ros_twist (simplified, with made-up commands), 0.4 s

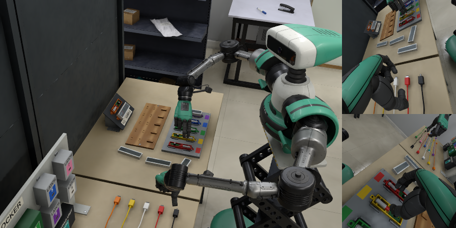R 410 -118 909, -1 5 -100, 9 100 5, 39, tips 15 20 125, 23 74 125, 7 74 125, -10 40 66, -22 38 59. L 491 310 959, 0 0 -100, -17 98 0, 25, tips 16 -19 106, 16 -74 108, 7 -44 74, -10 -40 66, -21 -39 59. Base. Camera 578 1225 1946, -6 -82 -57, -100 3 6

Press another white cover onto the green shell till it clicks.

right_twist: {linear: {x: 0.006, y: 0.075, z: -0.009}, angular: {x: -0.02, y: 0.00, z: -0.90}}
right_gripper: {position: 0.044}
right_thumb: {thumb_x: 0.000, thumb_y: -0.005, thumb_z: 0.000}
right_index: {index_x: 0.000, index_y: 0.004, index_z: 0.000}
right_middle: {middle_x: 0.000, middle_y: 0.004, middle_z: 0.000}
right_ring: {ring_x: 0.000, ring_y: 0.000, ring_z: 0.000}
right_little: {little_x: 0.000, little_y: 0.000, little_z: 0.000}
left_twist: {linear: {x: 0.000, y: 0.000, z: 0.000}, angular: {x: 0.00, y: 0.00, z: 0.00}}
left_gripper: {position: 0.025}
left_thumb: {thumb_x: 0.000, thumb_y: 0.000, thumb_z: 0.000}
left_index: {index_x: 0.000, index_y: 0.000, index_z: 0.000}
left_middle: {middle_x: 0.000, middle_y: 0.000, middle_z: 0.000}
left_ring: {ring_x: 0.000, ring_y: 0.000, ring_z: 0.000}
left_little: {little_x: 0.000, little_y: 0.000, little_z: 0.000}
cmd_vel: {linear: {x: 0.000, y: 0.000}, angular: {z: 0.000}}
